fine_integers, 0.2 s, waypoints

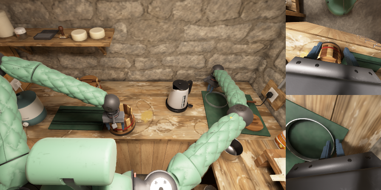R 868 -795 957, 0 0 -100, 89 45 0, 16. L 439 -48 1099, 0 0 -100, 5 100 0, 70. Base. Camera -91 -176 1873, 71 -4 -70, -5 -100 0
86843,-79511,95719,-16377,-26750,-1,1643,43911,-4837,109918,798,31397,6,7046,0,0,0

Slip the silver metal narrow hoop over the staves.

86909,-79560,93726,-16354,-26778,-16,1643,43962,-4876,109899,799,31401,7,7046,-1,-3,-2
